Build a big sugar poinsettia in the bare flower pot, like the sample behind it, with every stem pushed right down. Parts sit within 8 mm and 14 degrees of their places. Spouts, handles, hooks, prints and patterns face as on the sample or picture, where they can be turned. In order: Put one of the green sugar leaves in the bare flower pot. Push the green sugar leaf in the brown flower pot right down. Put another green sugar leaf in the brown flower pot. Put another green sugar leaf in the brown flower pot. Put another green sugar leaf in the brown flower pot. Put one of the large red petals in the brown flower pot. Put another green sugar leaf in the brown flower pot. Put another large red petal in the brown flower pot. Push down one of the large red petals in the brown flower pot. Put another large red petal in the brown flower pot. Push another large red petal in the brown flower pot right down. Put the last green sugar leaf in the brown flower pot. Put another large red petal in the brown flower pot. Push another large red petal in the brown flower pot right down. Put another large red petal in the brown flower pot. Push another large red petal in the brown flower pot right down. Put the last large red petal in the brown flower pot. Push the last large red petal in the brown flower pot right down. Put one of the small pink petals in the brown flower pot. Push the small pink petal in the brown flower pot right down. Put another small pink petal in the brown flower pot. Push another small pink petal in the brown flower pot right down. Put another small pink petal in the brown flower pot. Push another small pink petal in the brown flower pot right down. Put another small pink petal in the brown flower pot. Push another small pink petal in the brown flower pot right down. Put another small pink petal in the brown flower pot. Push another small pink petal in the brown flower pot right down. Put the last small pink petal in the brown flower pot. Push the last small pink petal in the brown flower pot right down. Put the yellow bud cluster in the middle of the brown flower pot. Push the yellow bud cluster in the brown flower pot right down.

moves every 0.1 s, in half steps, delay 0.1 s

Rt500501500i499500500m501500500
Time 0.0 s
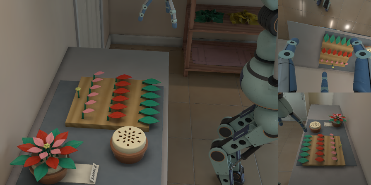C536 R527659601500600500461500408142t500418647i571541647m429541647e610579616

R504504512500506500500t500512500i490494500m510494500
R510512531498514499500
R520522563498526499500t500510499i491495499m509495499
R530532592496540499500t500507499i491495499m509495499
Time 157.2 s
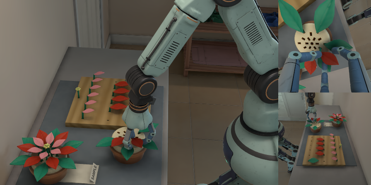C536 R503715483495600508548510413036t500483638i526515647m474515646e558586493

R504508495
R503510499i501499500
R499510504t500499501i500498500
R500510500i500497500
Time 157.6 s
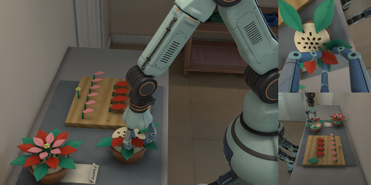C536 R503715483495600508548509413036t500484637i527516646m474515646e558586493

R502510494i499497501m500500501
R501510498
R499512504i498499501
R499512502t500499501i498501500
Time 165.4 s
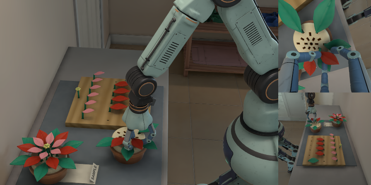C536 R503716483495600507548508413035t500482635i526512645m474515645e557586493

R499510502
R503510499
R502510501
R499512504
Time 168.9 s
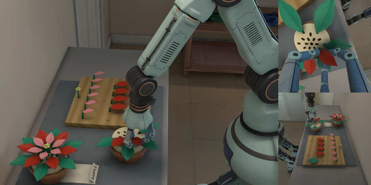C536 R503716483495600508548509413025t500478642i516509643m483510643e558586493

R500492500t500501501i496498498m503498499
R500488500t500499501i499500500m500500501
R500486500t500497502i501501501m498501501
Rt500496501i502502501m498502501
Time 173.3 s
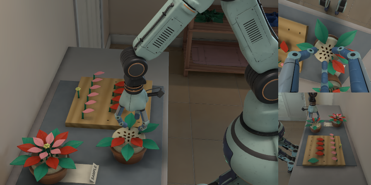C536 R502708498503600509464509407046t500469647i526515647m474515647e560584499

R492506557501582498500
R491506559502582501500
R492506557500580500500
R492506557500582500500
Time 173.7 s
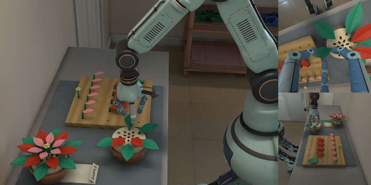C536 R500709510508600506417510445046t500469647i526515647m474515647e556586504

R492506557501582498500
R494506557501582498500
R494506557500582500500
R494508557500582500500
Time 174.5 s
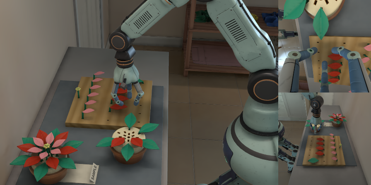C536 R496712535509599493421511561046t500469647i526515647m474515647e551592517

R494506557500582500500
R495506556500580500500
R495508556500580500500
R495508556500582500500
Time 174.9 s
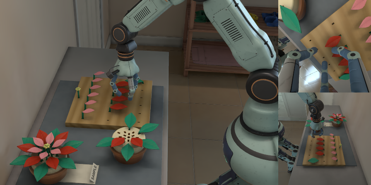C536 R495713547503599488470512595046t500469647i526515647m474515647e550594524

R493506555500582500500
R495508556500582500500
R495508556499582502500
R495506556499580502500
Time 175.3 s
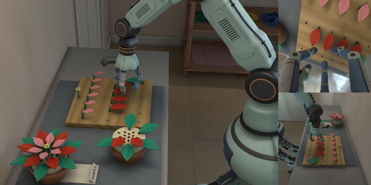C536 R493715559496599488532513594046t500469647i526515647m474515647e549597530

R495508556500580500500
R493508555502580501500
R493506555502580501500
R494506553499580502500
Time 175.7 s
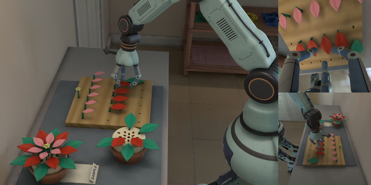C536 R491717571490599492580513559046t500469647i526515647m474515647e549599535

R493508549499572502500
R496510539500560500500
R496510528502546501500
R498510518502530501500
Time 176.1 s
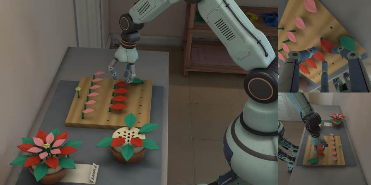C536 R489719582487599498599513510046t500469647i526515647m474515647e548602539

R499506508500514500500
hold
R500500500
hold
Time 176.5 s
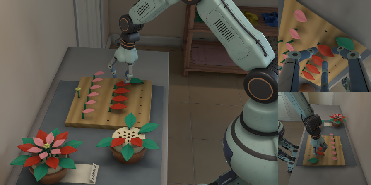C536 R489720584486599500599514496046t500469647i526515647m474515647e548603540

R500502500
R501510498
R501520496501502498500
R501526496
R499526497
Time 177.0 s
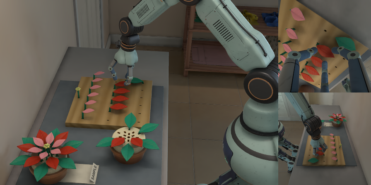C536 R489723584487599501599513495046t500469647i526515647m474515647e547604540

R496518499
R494510500
R491506501
R489502500
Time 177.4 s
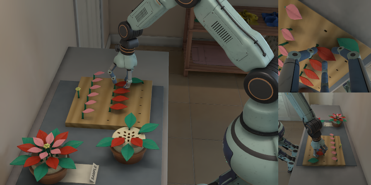C536 R488726584487599501599513495046t500469647i526515647m474515647e545607541

hold
R498500499
hold
hold
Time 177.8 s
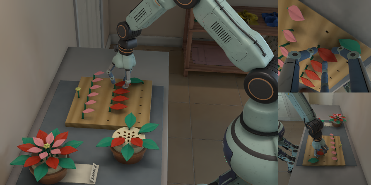C536 R487726584487599501599513495046t500469647i526515647m474515647e545608541

hold
Rt500504500i498499500m503498500
hold
Rt500504500i498499500
Rt500503500i498499501m503498500
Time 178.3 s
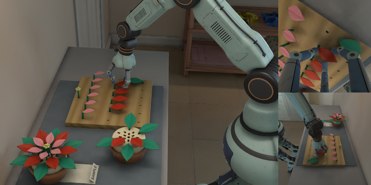C536 R487726584487599501599513495041t500472647i525515647m475514647e545608541

hold
Rm504498499
Ri496498499m505498499
Ri495498499
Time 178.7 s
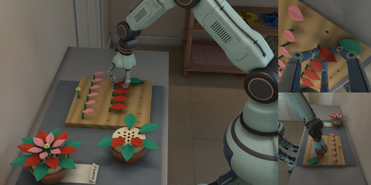C536 R487726584487599501599513495038t500475647i525514648m477513647e545608541

Rm505499499
hold
hold
Ri498499500m501500500
R499502502i501500500m499500500
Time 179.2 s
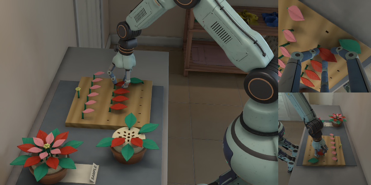C536 R487726584487599501599513495037t500475647i525514648m478513647e545608541

Rt500498500i502501500m498501500
R500504500t500495500i504502500m496502500
Rt500494500i504503500m496503500
Rt500496500i501501499m497502500
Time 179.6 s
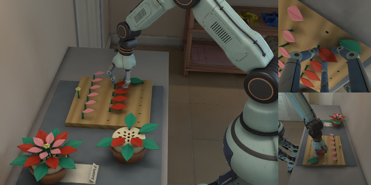C536 R487727584487599501599513495043t500472647i527515648m475514647e544608541

Ri499500499
Rm500500499
Ri499500499
Rt500504500i497499500m503498500
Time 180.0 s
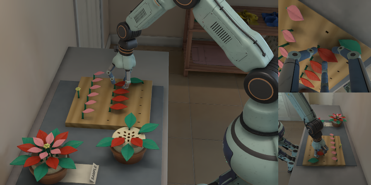C536 R487727584487599501599513495047t500469647i527515647m473515647e544608541

Rm502499500
Rt500504500
Rt500504500i497498500m503498500
hold
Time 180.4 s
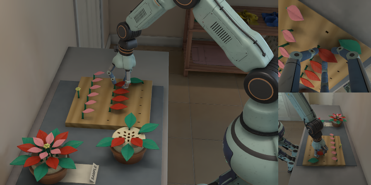C536 R487727584487599501599513495041t500473647i525515647m475515647e544608541

Ri496498499
Ri495498499m503499500
Rm504499499
Ri495499499m505499499
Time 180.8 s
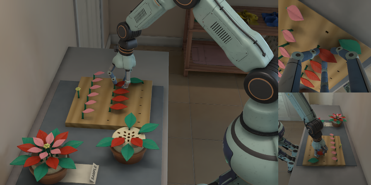C536 R487727584487599501599513495037t500476647i524513647m475513648e544608541

Ri495499499m506500499
hold
hold
R498498499
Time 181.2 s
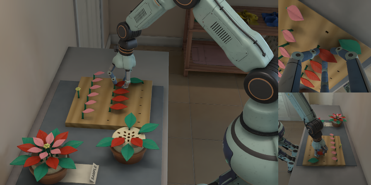C536 R487727584487599501599513495036t500476647i523513647m477514648e544608541

R497496501
R499494502
R500492500
R500492500
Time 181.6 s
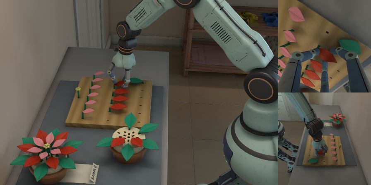C536 R487726584487599501599513495036t500476647i523513647m477514648e545608541

R500492500
R500492500
R500494500
R500496500
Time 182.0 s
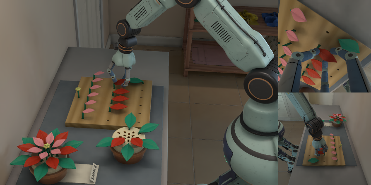C536 R487724584487599501599513495035t500476647i522512647m478514647e545607541

Ri501500500m499498500
Ri503500500
Rm498498500
Ri501500500
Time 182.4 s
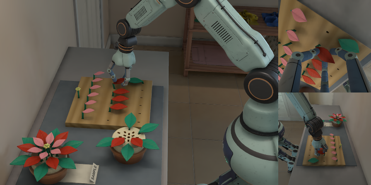C536 R487724584487599501599513495033t500476647i521512647m479512647e545606540

hold
Ri499500500m500501500
R500504500
R502506501
R503508499
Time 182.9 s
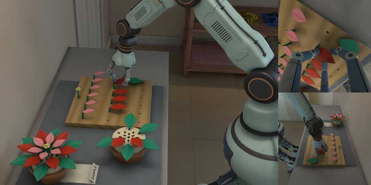C536 R487724584487599501599513495034t500476647i522512647m478512647e545607541

R503508499
R503508499
R502508501
R500508500
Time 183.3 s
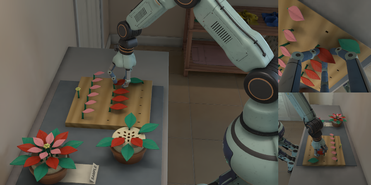C536 R487726584487599501599513495034t500476647i522512647m478513647e545607541

hold
R500502500
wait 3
Rt500492500i507504500m494504500
hold
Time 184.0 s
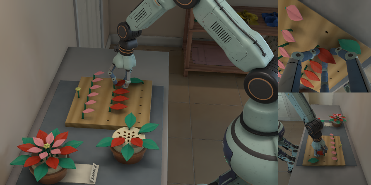C536 R487727584487599501599513495034t500476647i521512647m478513647e545608541

hold
hold
hold
hold
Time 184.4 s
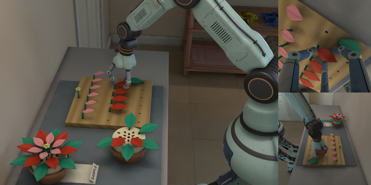C536 R487727584487599501599513495049t500468647i528516647m473516647e545608541

hold
hold
R500498500
hold
R500498500
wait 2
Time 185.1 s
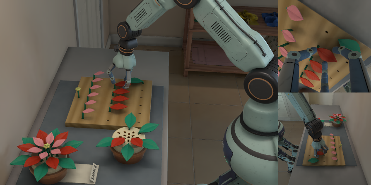C536 R487727584487599501599513495049t500468647i528516647m472516647e545608541

hold
R496500501
R493500502
R492502504
R492502504
hold
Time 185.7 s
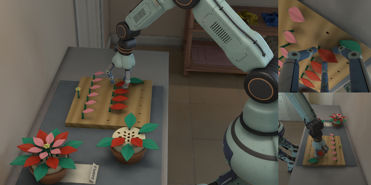C536 R486727584487599501599513495049t500468647i528516647m472516647e544608541

R496500499
hold
hold
hold
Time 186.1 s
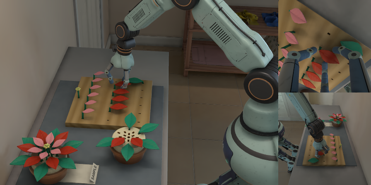C536 R485727584487599501599513495049t500468647i528516647m472517647e544609541

hold
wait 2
Rt500502501i497498500m503498500
hold
Rt500502501
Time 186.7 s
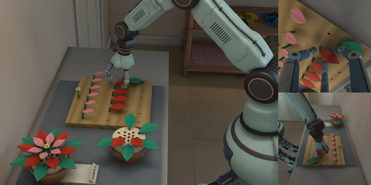C536 R485727585487599501599513495047t500469648i527516647m473516647e544609541

Rt500504500i497498500m503498499
Rt500504500m504497499
Rt500505500i497499500
Rt500505500i496499500m504498499
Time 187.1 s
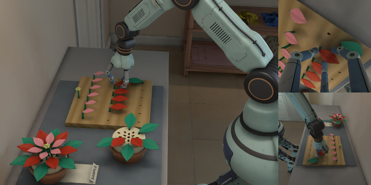C536 R485727585487599501599513495041t500473648i526514647m475514647e544609541

Rt500505499i495500499m505498499
Rt500506499i494500499m505499499
Rm505500499
hold
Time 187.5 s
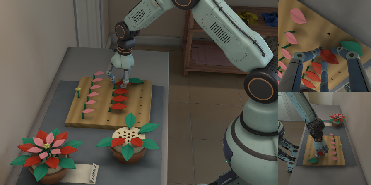C536 R485727585487599501599513495035t500480647i525515647m476513647e544609541

hold
R500498500
R498496499
R498494499
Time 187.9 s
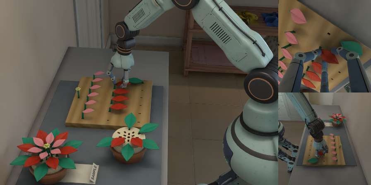C536 R485727585487599501599513495034t500481647i524515647m476513647e544609541

R500492500
R500490500
R500492500
R500494500
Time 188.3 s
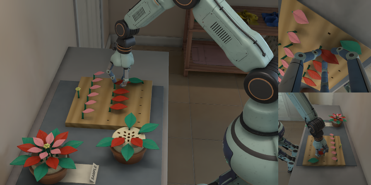C536 R485725584487599501599513495034t500481647i524515647m476513647e544608541

R500494500
hold
hold
hold
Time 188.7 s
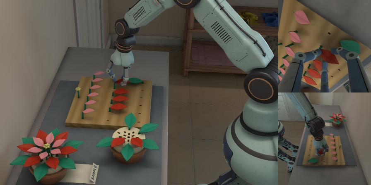C536 R485724584487599501599513495034t500481647i524515647m477513647e545607541

R500498500
R500496500
R500492500
R500490500
R500486500
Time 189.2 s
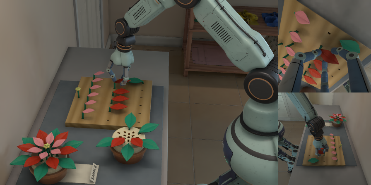C536 R485723584487599501599513495034t500481647i524515647m477513647e545607540

R500480500500498500500
R501464496500490500500
R503452492500478500500
R505454485500454500500
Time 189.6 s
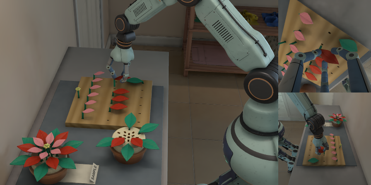C536 R485718584487599500599513498034t500481647i524515647m477513647e547604539

R506466477500430500500
R506476472500416500500
R505482470500412500500
R503486469500412500500
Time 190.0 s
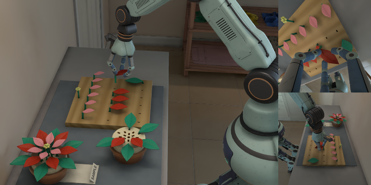C536 R487710579488599495589513543034t500481647i524515647m477513647e550600537

R499488468498414499500
R497490467498414499500
R496492464498414499500
R495492462500414500500
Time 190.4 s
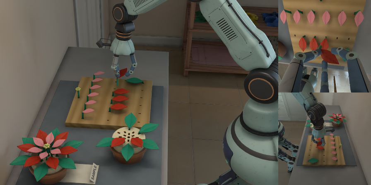C536 R487707572494599488544514589034t500481647i524515647m477513647e549599535

R493492459500414500500
R495492456498414499500
R494492453498414499500
R494492451498414499500
